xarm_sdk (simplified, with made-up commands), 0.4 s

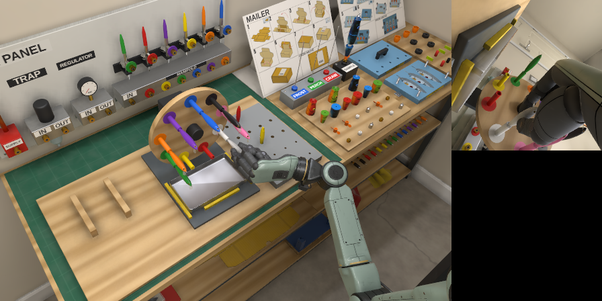R 182 -610 937, 32 -95 4, 94 33 9, 0, tips 18 43 147, 24 68 150, 8 54 76, -14 52 68. Base. Camera 517 27 1732, -28 -61 -74, -92 39 3
arm.set_servo_cartesian([181.8, -610.0, 937.3, 66.0, 84.6, -5.0])
arm.set_gripper_position(0)
arm.move_thumb(17.9, 43.4, 147.4)
arm.move_index(24.1, 67.9, 149.6)
arm.move_middle(7.9, 53.9, 76.1)
arm.move_ring(-13.7, 52.0, 67.8)
base.move(0.0, 0.0, 0.0)

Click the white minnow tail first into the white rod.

arm.set_servo_cartesian([179.0, -604.7, 937.1, 65.7, 84.6, -5.5])
arm.move_thumb(27.3, 69.4, 137.3)
arm.move_index(27.1, 42.0, 138.6)
arm.move_middle(7.9, 54.0, 75.9)
arm.move_ring(-13.7, 52.1, 67.8)
base.move(0.1, 0.0, 0.0)
